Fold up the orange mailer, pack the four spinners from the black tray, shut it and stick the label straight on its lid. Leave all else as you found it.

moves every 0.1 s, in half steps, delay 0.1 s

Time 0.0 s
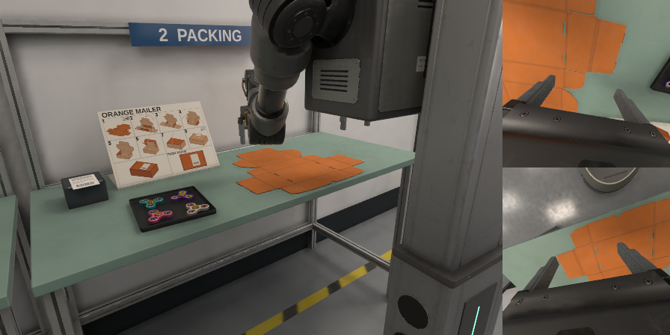C518 R594561539500600500412500452110e651480545 L503570535500600500412500453110e508541461

hold
B500500497
B500500490
B500500480
B500500469
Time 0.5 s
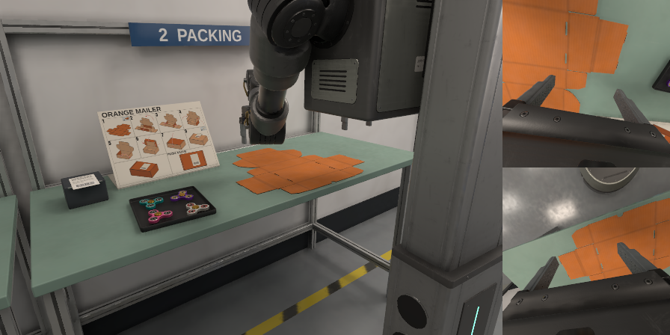C518 R596561538500600500411500454110e653480544 L505570536500600500411500454110e509541462

R504500499 B500500459
L506498501 B500500452
B500500445
R502500499 B500500437
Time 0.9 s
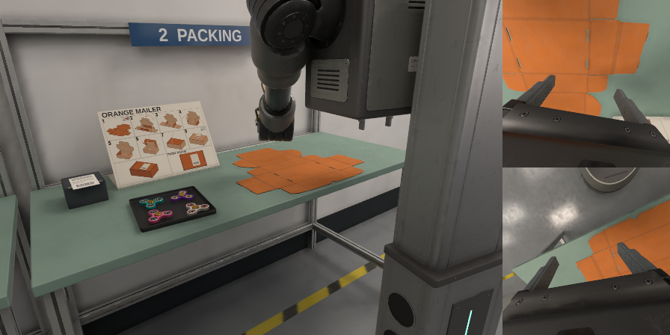C518 R614561535500600500406500466110e669480535 L524570545500600500406500466110e516541470

L500500500 B500500431
B500500427
L502500499 B500500423
B500500422
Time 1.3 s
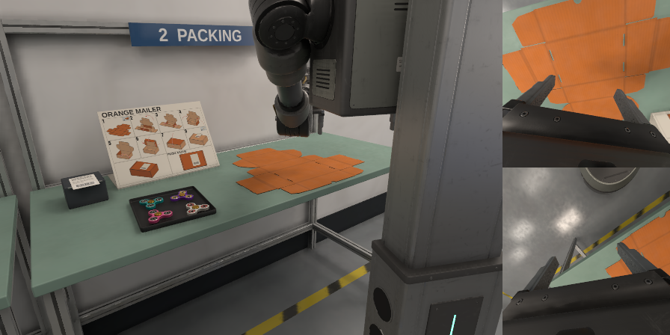C518 R641561525500600500401500487110e693480514 L555570554500600500401500487110e530541482

B500500421
R499498498 B500500422
B500500423
B500500426
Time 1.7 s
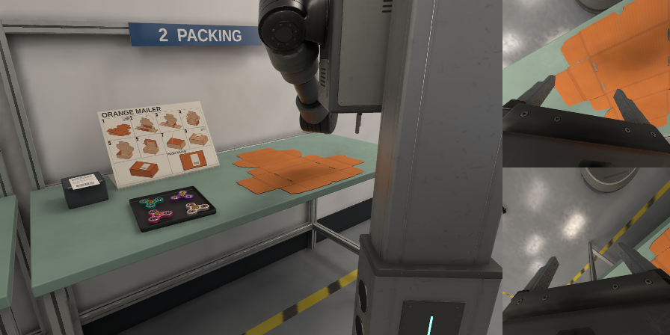C518 R667561507500600500401500511110e716480484 L590570556500600500401500511110e550541492

B500500430
B500500437
B500500443
B500500452
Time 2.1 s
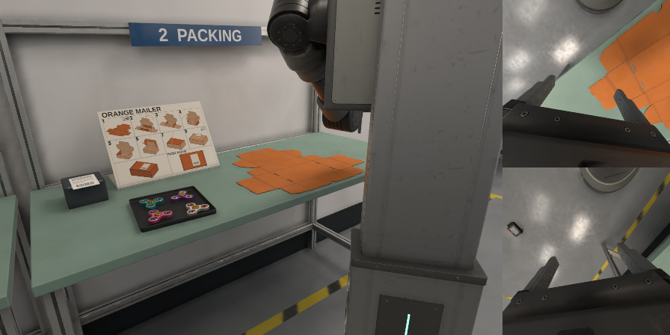C518 R686561487500600500405500531110e729480453 L621570550500600500405500532110e569541496

B500500460
R497500502 L497500502 B500500469
B500500479
B500500489
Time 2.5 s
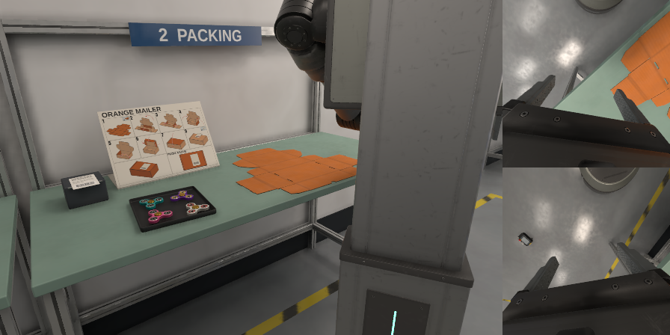C518 R694561474500600500409500542110e734480434 L637570545500600500409500542110e580541497

R498498504 L496500501 B504500497
B516500500
B531500501
B544500501
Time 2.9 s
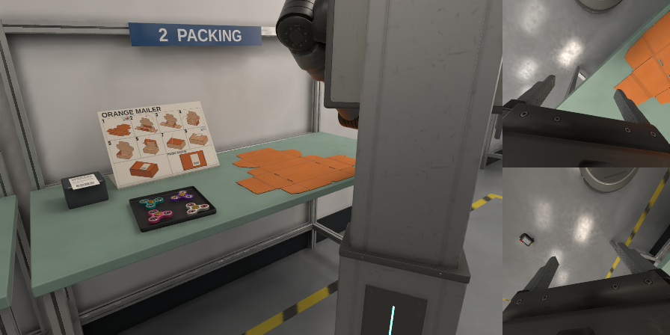C518 R696560477501600501410500543110e735480434 L640569547501600501410500543110e583541500

B550500501
R503504505 L503504508 B551500500
B544500500
B531500500
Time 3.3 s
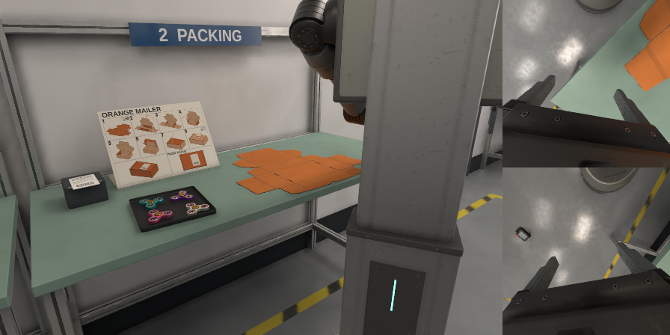C518 R707562498500600500410500543110e744480452 L650571569500600500410500543110e592541518

B514500500
B503500504
B500500513
B500500525
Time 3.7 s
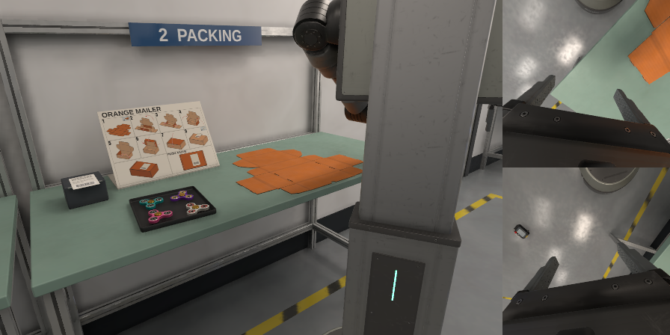C518 R708561503500600500409500542110e748480461 L651570573500600500409500542110e595541526

R499502508 B500500536
L499506508 B500500546
B500500554
L496498498 B499500561
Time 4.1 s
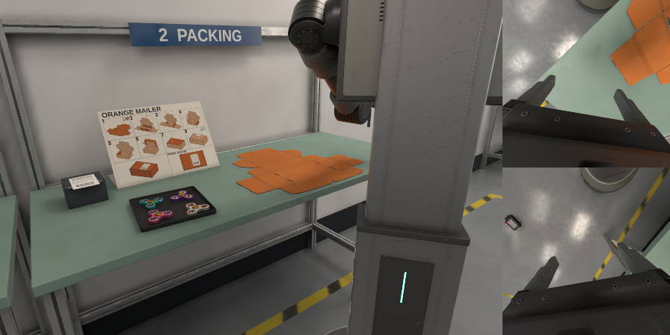C518 R699562517500600500405500531110e744480476 L634571580500600500405500531110e586541526

B499500568
R497498500 L496498498 B500500572
B500500576
L498502504 B500500578
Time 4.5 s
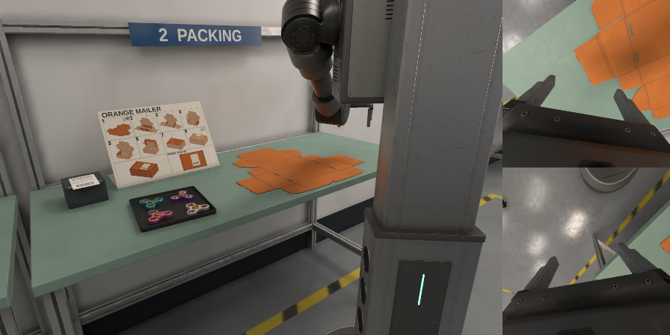C518 R679561537500600500401500510110e733480506 L602570584500600501401500511110e567541522

B500500578
R498498497 B500500578
B500500573
B500500569
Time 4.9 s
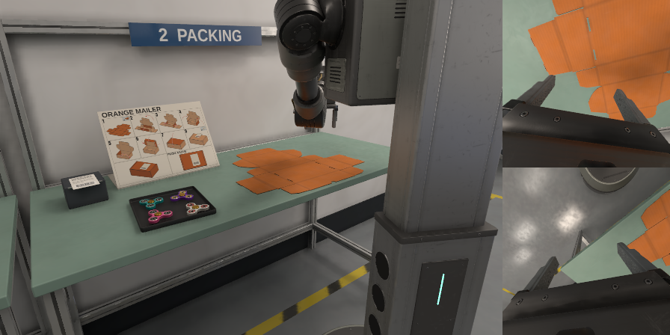C518 R653561554500600500401500487110e712480537 L567570582500600500401500487110e548541513

B500500563
B500500556
R502500499 B500500546
R503500498 L503498498 B500500536
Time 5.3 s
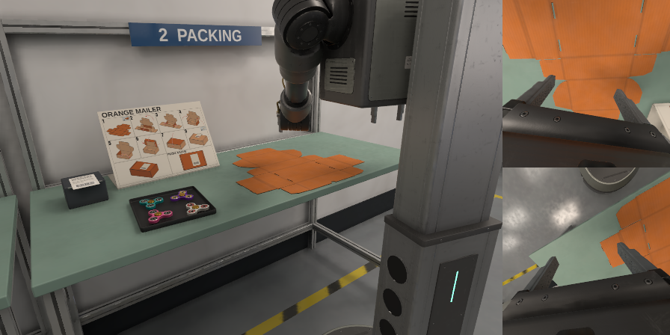C518 R630561563500600500405500469110e690480558 L540570575500600500405500469110e533541503

B500500527
R504500499 B500500516
L504500502
hold
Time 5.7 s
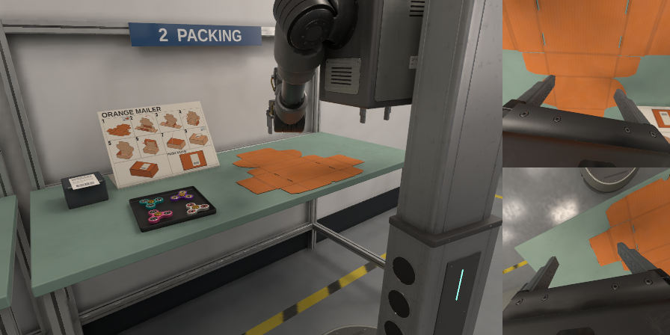C518 R621561565500600500408500462110e679480566 L531570571500600500407500462110e528541497

hold
hold
hold
hold
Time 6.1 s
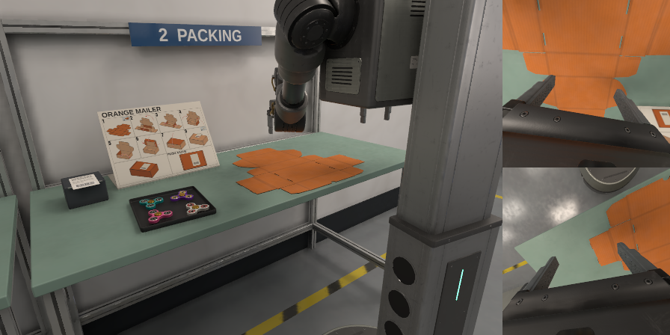C518 R622561565500600500407500462110e679480565 L531570571500600500407500462110e528541497

L498498501501502502500
L496490508505506507500
L491474521512516513500
L486458535522528524500
